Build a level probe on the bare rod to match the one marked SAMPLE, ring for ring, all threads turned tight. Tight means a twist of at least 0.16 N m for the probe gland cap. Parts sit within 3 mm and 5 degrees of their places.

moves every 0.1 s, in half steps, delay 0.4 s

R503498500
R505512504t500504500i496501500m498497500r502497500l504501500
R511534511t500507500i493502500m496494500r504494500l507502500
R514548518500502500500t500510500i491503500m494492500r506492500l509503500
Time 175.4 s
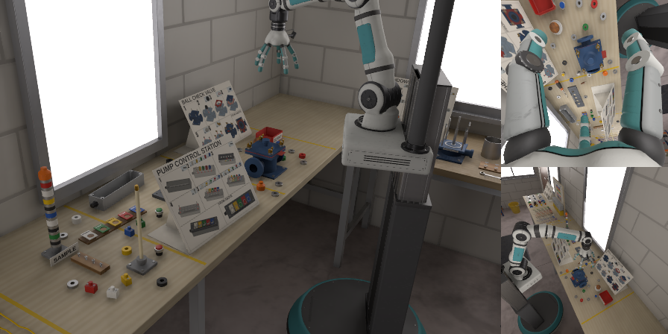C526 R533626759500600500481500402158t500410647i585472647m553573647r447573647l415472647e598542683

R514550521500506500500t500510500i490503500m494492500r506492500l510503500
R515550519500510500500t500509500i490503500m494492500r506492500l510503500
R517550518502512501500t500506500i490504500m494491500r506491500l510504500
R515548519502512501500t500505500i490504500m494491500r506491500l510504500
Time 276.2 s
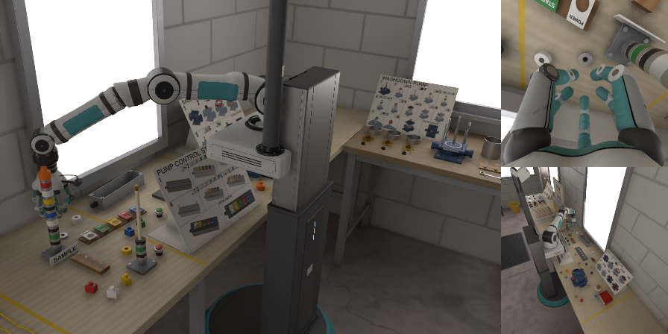C526 R347716597500600500412500452041t500472647i527491646m517523646r483523647l474491646e437612624

R514556498
R507548501
R503536500r501499499
R502522501t500504500i496501500m498497500r503496499l503501500
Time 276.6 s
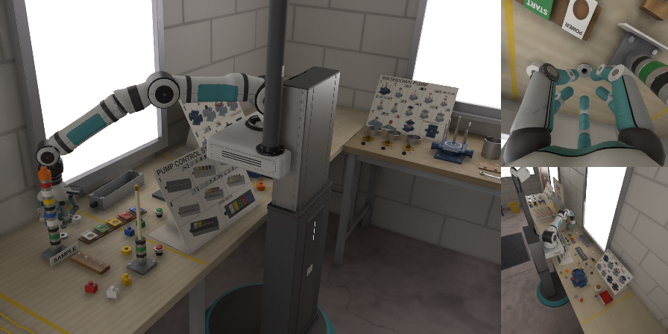C526 R351728596500600500412500452041t500472647i527491646m517523646r483523647l474491646e437617623

R504510501t500505500m497496500r503496500
R504502501t500505500i496501500l504502500
Rt500505500i496501500m497496500r503497500l504502500
Rt500505500i496501500m497496500r503496500l504501500
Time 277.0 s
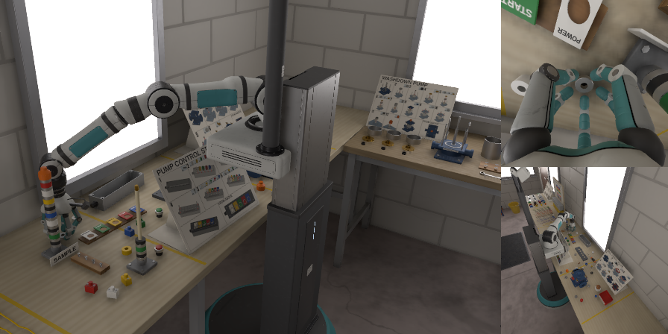C526 R351737596500600500412500452039t500472647i526492646m517523646r484522646l474491646e436624623

Rt500505500i495501500m497496500r503496500l504501500
Rt500500499i499500500m497496500r500499500l500499500
R504486501t500505498i494502497m496495497r504495497l506502497
R506464502t500511494i486505492m491488492r509488492l514505492
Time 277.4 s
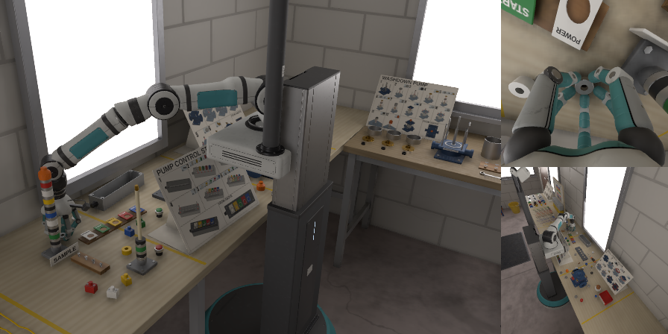C526 R351737596500600500412500452028t500478647i522493647m513518647r487518647l478493646e436624623

R512432504t500517491i478507487m487483487r514482487l522507487
R524408506i479507487m487483487r514482487
R532398505
R538398507
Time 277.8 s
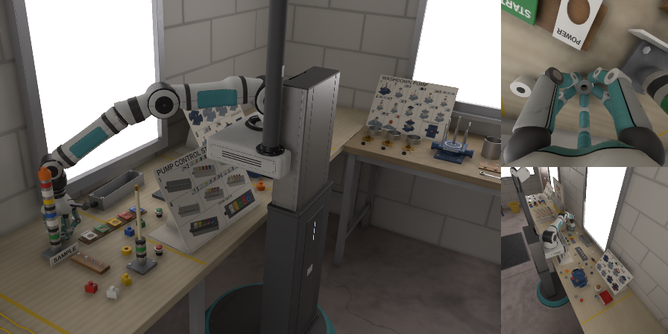C526 R351734596500600500412500452025t500479647i520493646m512516647r487517646l479493646e437621623

R539398508
R539398508i480506488
R541398506
R541398506
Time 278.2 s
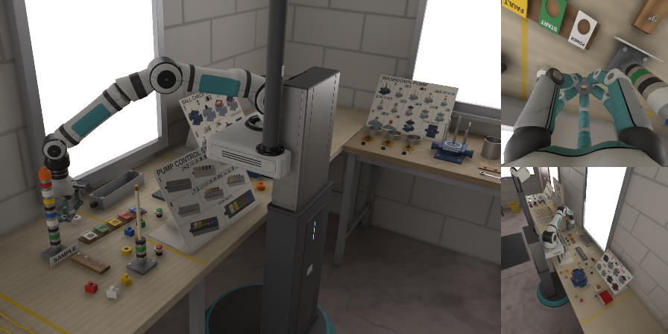C526 R357714597500600500412499452024t500480646i520494646m512516646r488516646l480494646e441597624

R539398505500498500500
R542398505500492500500
R547402498501486498500
R553408490501482498500
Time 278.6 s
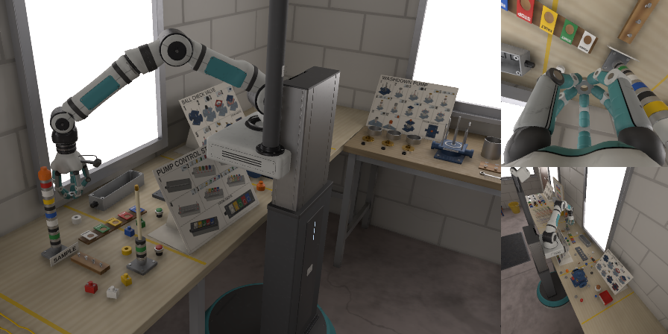C526 R365692599499600500412499452024t500480646i520494646m512516646r488516646l480494646e450577626

R564418479501482498500i479505488l521504488
R574430466500482500500
R580448453500480500500
R583466443501480498500
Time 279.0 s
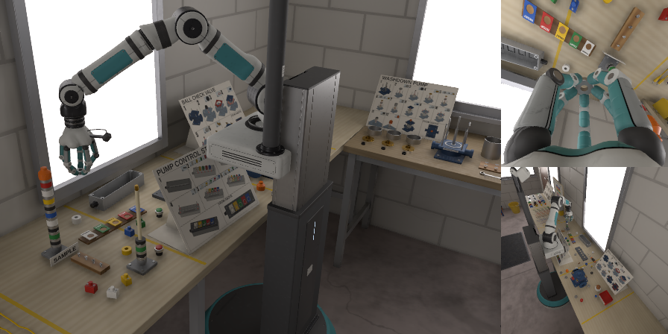C526 R375672598499600500417499445024t500480646i520494646m512516646r488516646l480494646e462562628

R583478438501482498500
R585484437500482500500
R586488435498480499500
R584488434498480499500
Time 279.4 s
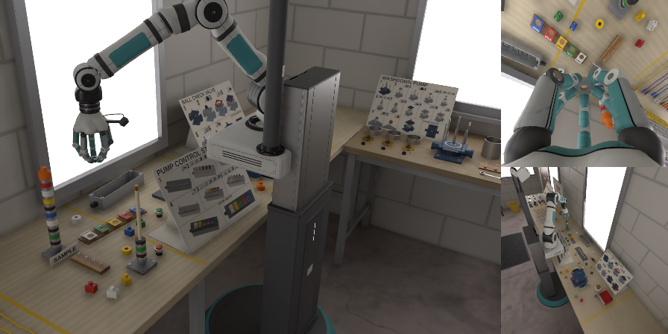C526 R392660588499600500426499433024t500480646i520494646m512516646r488516646l480494646e475552627

R581488434500482500500
R582488437500482500500
R573490445500482497500i479505488r514484487
R557490456498486499500
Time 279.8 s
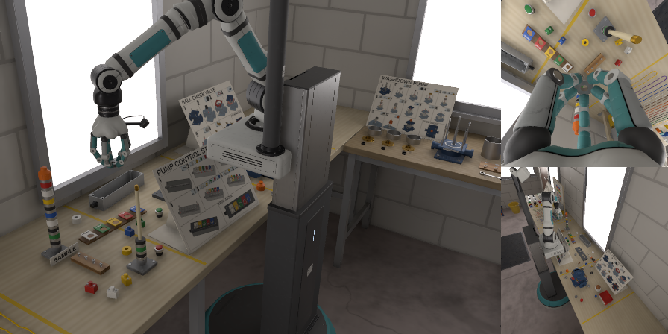C526 R410657574499600500436499423024t500480646i520494646m512516646r488516646l480494646e485547625

R535496474
R515498491500498500500
hold
hold
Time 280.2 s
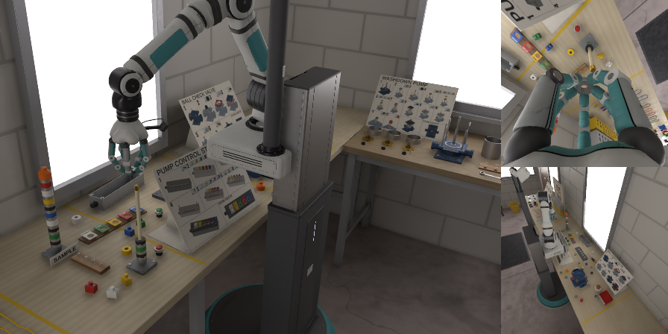C526 R425656561499600500446500416024t500480646i520493646m512515646r488516646l480494646e492545622

R496514505498500499500
R496530505498500496500
R499536504
R500532503
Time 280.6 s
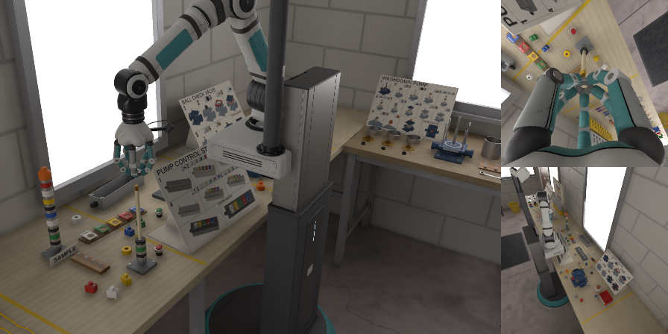C526 R427656560499600500447500415024t500480646i520493646m512515646r488516646l480494646e493545622

R502524501
R503518502
R502514501
R500510503i479504488m487485488r514485488l521503488
